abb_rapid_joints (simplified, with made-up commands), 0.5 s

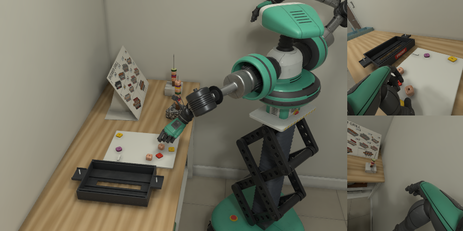R joints 22 117 26 130 114 -78 48, 330 -239 476, 0 0 -100, 100 0 0, 96, tips 15 -12 123, 21 106 124, 4 106 125, -13 107 122, -28 104 102. L joints 45 98 -85 133 22 -81 167, 305 464 71, 41 7 -91, 15 -99 0, 26, tips 17 -19 106, 16 -75 108, 6 -44 74, -10 -40 66, -21 -39 59. Torso joints 324. Base. Camera -817 1378 1182, 63 -54 -56, -66 -75 -1
T_ROB_R: MoveAbsJ [22.0,117.1,26.1,129.7,114.0,-78.2,47.6], v10, fine, tool0;
T_ROB_R: g_MoveTo 96.0;
T_ROB_R: Set_thumb [15.0,-12.0,123.1];
T_ROB_R: Set_index [21.1,105.6,124.2];
T_ROB_R: Set_middle [3.9,106.3,125.3];
T_ROB_R: Set_ring [-12.5,106.7,121.6];
T_ROB_R: Set_little [-28.2,104.4,102.2];
T_ROB_L: MoveAbsJ [45.2,97.5,-84.9,133.4,22.4,-80.7,166.9], v10, fine, tool0;
T_ROB_L: g_MoveTo 25.8;
T_ROB_L: Set_thumb [16.7,-18.7,106.3];
T_ROB_L: Set_index [16.4,-75.4,107.6];
T_ROB_L: Set_middle [6.1,-43.6,73.8];
T_ROB_L: Set_ring [-10.0,-40.1,66.2];
T_ROB_L: Set_little [-21.3,-39.4,59.5];
Set_torso [323.6];
Set_base [0.0,0.0,0.0];

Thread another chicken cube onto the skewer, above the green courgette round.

T_ROB_R: MoveAbsJ [22.0,117.2,26.2,129.7,114.0,-78.1,47.6], v10, fine, tool0;
T_ROB_L: MoveAbsJ [43.5,96.7,-86.6,131.6,20.3,-79.2,169.5], v50, fine, tool0;
T_ROB_L: g_MoveTo 25.9;
T_ROB_L: Set_index [16.4,-75.6,107.7];
T_ROB_L: Set_middle [6.1,-43.1,73.5];
T_ROB_L: Set_ring [-10.1,-40.0,65.6];
T_ROB_L: Set_little [-21.0,-39.4,59.5];
